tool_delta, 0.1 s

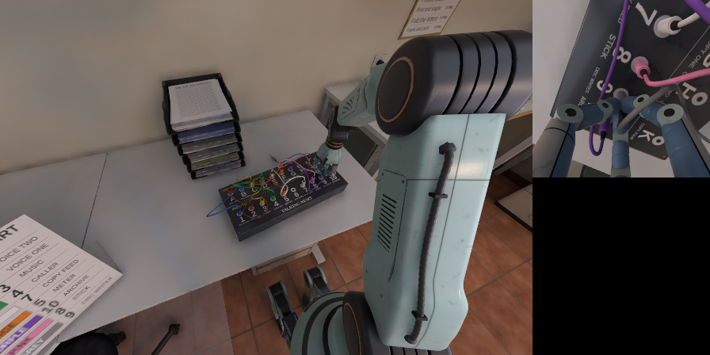R 236 564 474, 0 100 0, -43 0 90, 2, tips 0 -9 145, 8 3 145, -9 4 145. Base. Camera 1393, 0 79 62, 100 0 0

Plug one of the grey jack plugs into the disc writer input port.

R499499496501500500522t500488502i511508502m490507502 B500500500
